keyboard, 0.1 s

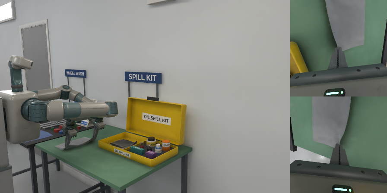R -607 656 1751, -28 93 25, 69 37 -62, 2. L -436 656 1943, -28 93 25, -69 -38 62, 2. Base. Camera 697, 0 16 99, 100 1 0

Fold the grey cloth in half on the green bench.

R> d4 f4 s4 x2 L> d4 f4 s4 x1
